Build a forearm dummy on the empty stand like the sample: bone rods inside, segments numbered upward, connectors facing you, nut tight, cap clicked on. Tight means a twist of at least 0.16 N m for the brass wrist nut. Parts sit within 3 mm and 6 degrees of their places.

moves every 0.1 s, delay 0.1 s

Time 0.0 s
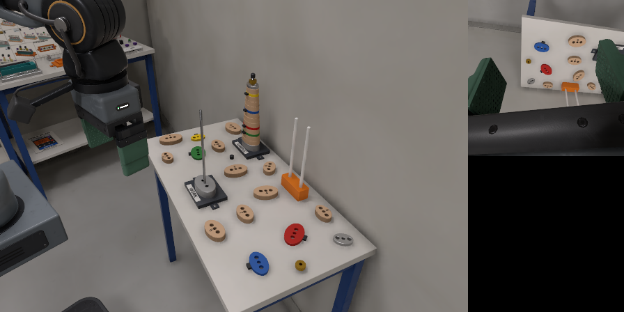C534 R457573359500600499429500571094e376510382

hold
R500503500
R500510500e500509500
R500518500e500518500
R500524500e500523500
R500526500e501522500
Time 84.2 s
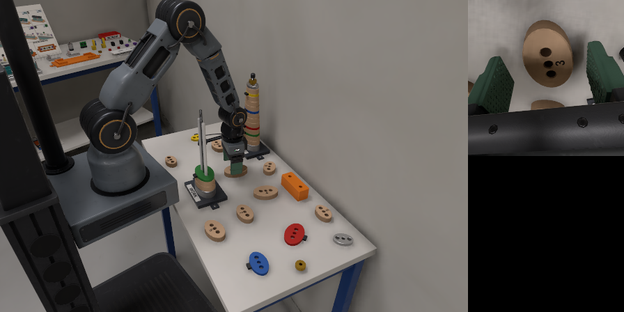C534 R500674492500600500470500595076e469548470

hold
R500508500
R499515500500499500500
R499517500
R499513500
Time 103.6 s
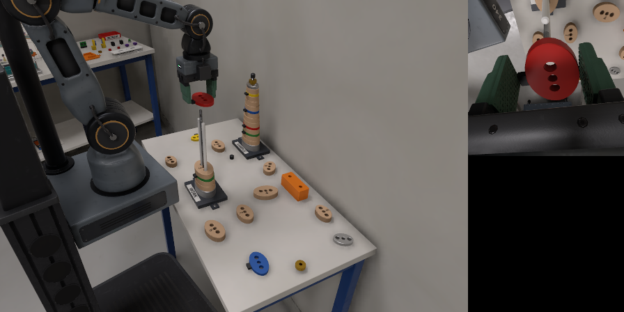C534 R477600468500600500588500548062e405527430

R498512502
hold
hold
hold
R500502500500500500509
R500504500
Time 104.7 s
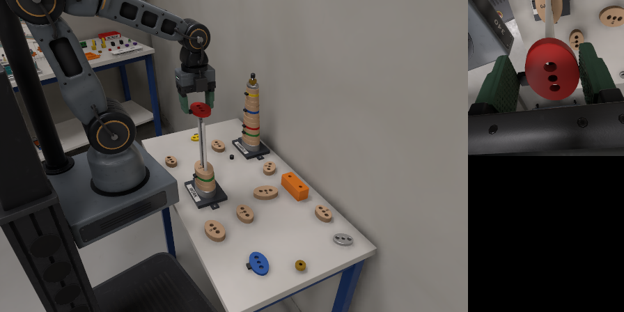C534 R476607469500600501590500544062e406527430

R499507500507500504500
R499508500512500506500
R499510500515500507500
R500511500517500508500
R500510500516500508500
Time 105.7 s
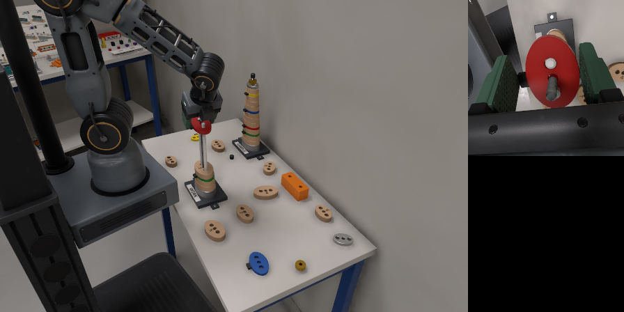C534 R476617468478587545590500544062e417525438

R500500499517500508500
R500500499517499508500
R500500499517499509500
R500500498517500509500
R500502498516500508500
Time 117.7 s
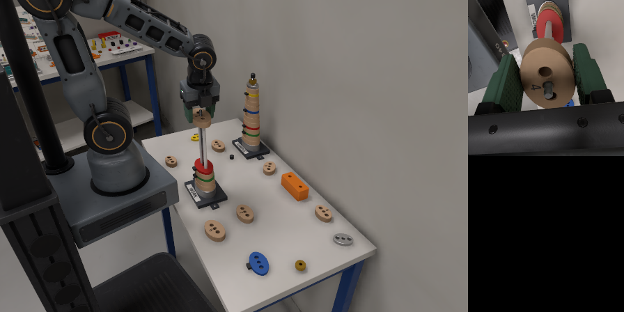C534 R477614469489597523590500543052e410526435

R500508500518500509500
R499506500518500508500
R500503499517499508500
R500501499518499509500
R500499499518500509500
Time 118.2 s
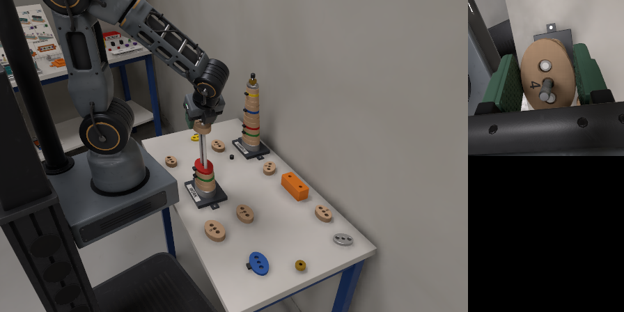C534 R476617469475582552590500544052e422525439

R500499499517500509500
R500499499517500508500
R500501499517500508500
R500508498516500508500
R500518498514499507500
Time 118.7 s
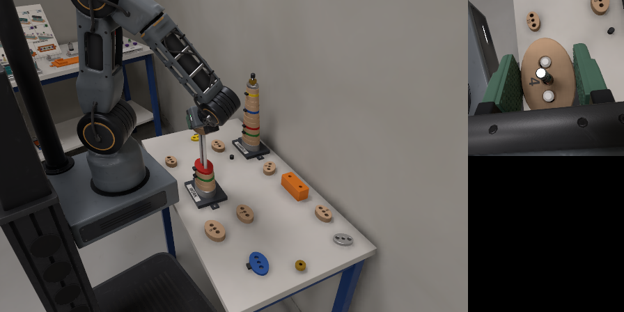C534 R476617469464556575590499543052e437526437

R500534499508499505500
R500547499
R500552500
R501549500
R500538500
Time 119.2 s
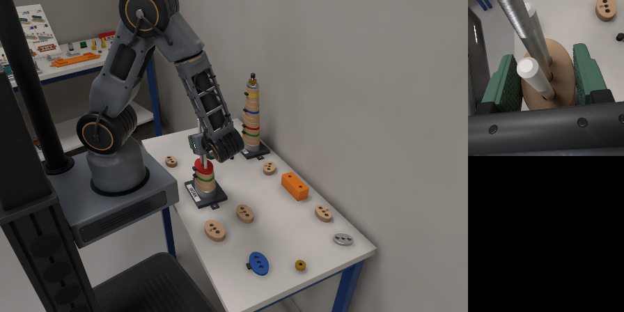C534 R476635469460542581590500544052e462536433

R500527499
R500519499
R500513500
R500507500
hold
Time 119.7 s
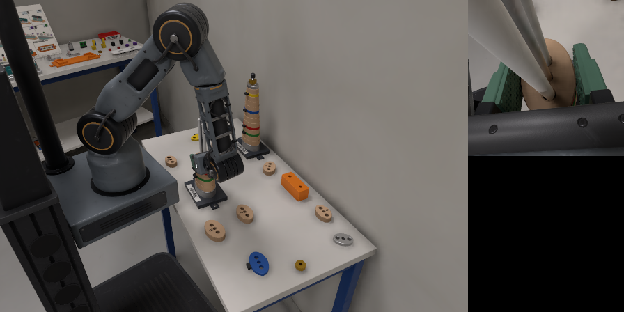C534 R476649469460543581590500544052e475545431

hold
hold
R500501500500500500514
hold
hold
hold
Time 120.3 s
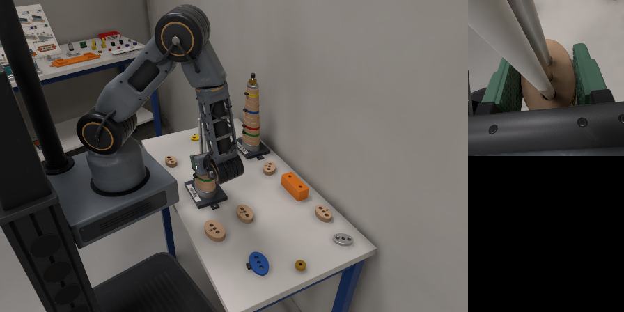C534 R476649469460542581590500544053e476545431

hold
hold
R501500499
R504495492497500498500
R508488484493500496500
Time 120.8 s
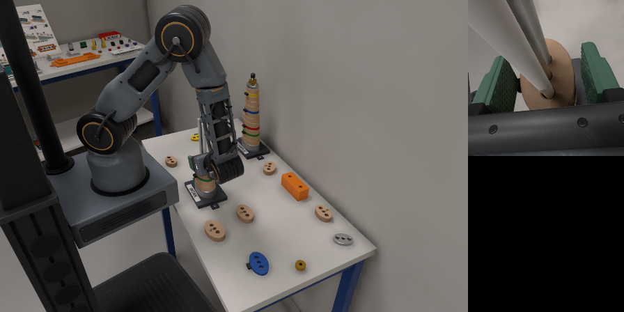C534 R477650468460543581590501544066e476546431

R508484480491495495500
R507486481492489495500
R506490483493485496500
R504492485494483496500
R503493486495482496500
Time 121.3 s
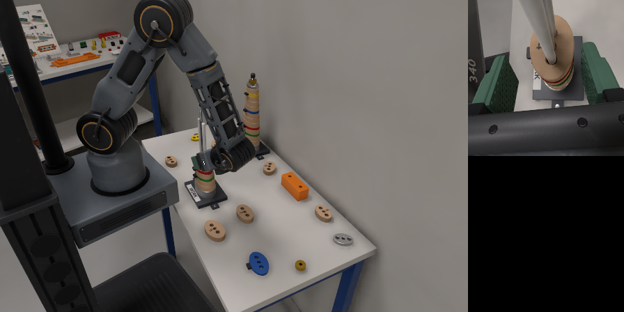C534 R480643458453557567582500557066e467538431

R504493487495481496500
R504494487495481496500
R504495486496481496500
R504496486496481495500
R505496486496481495500
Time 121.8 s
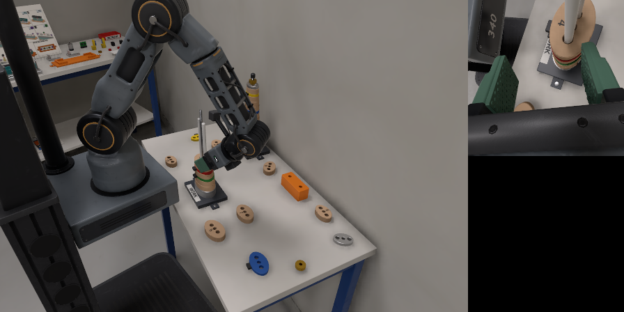C534 R483640451439566544558500582066e465537434

R505496487497481495500
R505497487498482495500
R505498486498482494500
R505499486498481494500
R506500487498481494500
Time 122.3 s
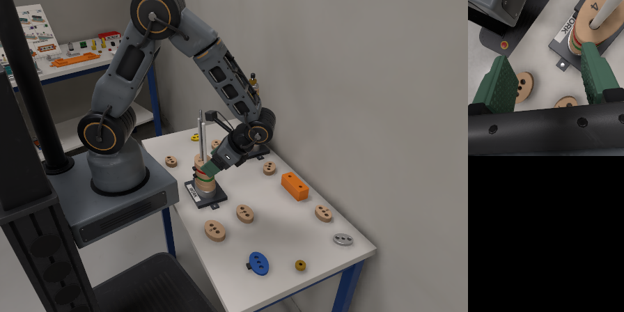C534 R485638444435574519527500596066e463536437

R506501487499482494500
R505502486499481494500
R505502486499481494500
R506503487500481495500
R506504488500482495500
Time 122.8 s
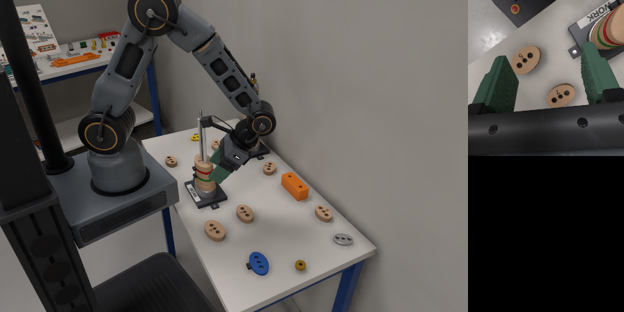C534 R488639437441581496493500600066e461535439

R505506488501481494500
R504506488501481494500
R504506488501482494500
R504506489502482495500
R503507489503481495500
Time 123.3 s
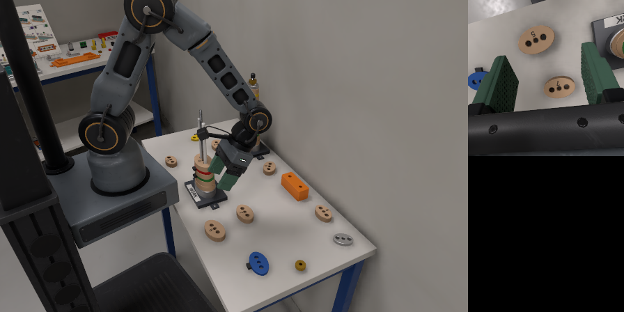C534 R491642430454586480460500592066e459534439

R503507490503482495500
R503508490503482495500
R503508491503482495500
R502509491503481495500
R501509492503481496500
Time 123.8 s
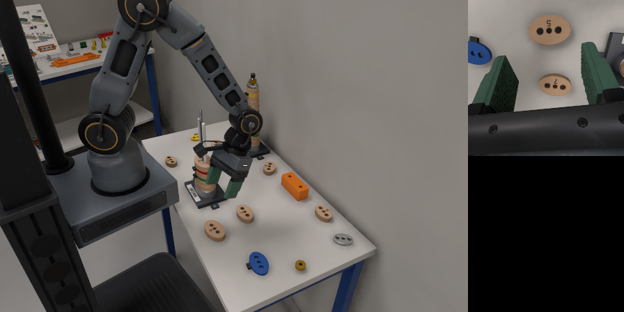C534 R493646425470591472432500573066e457532439

R500509493504482496500
R500510494504482496500
R500510494505481497500
R500511494505481497500
R499511495505481498500
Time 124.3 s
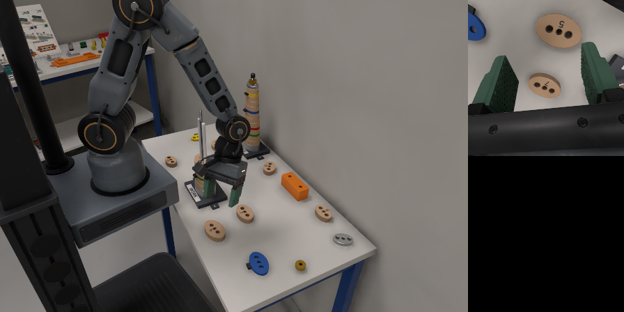C534 R493651422485595472411500546066e455532438

R498511496505481498500
R499511497505481498500
R498512497505482498500
R498512497505482499500
R498512497505482500500
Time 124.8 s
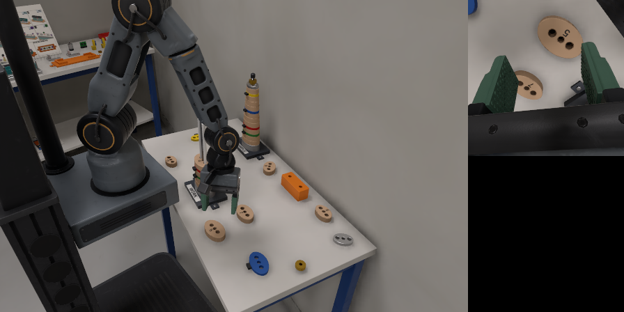C534 R492658420497598478401500513066e456532435

R498512498506482500500
R498513499506481500500
R498513499505481500500
R497514499505481501500
R498514499505482502500
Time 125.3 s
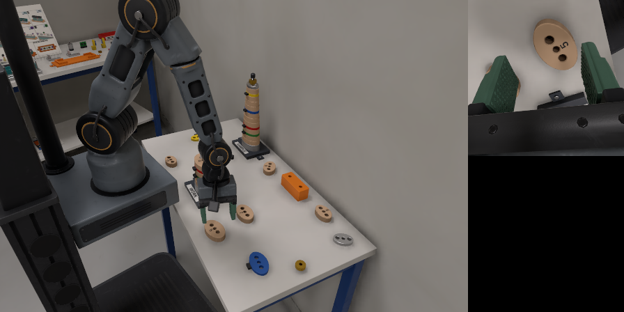C534 R491664419503599488402500479066e460534431

R498514500505482502500
R499515501505482502500
R499515501505482502500
R499512500504485502500
R499509500503489501500
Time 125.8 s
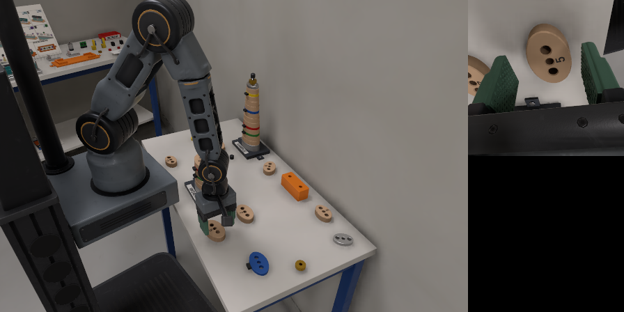C534 R490672419501600498414500449066e467539427

R500505501502494501500
hold
R500500500
hold
hold
R500506500
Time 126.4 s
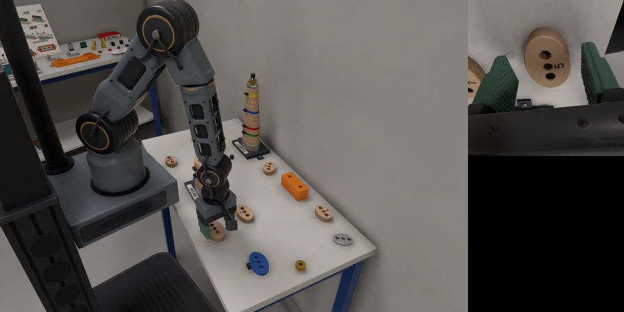C534 R490674419500600500418500443066e469541425

R500514501500499500500
R500517501
R500514500
R500508500
R500503500
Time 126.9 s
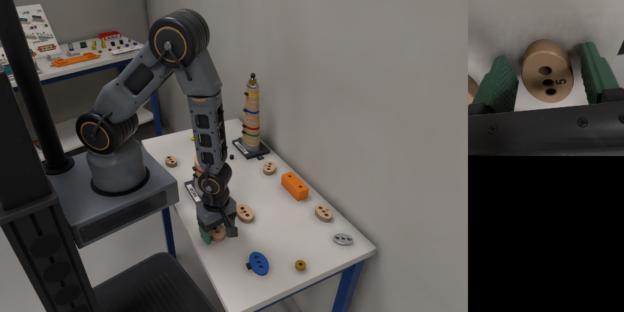C534 R490680419500600500418500442066e475546423

hold
hold
R500500500500500500478
hold
hold
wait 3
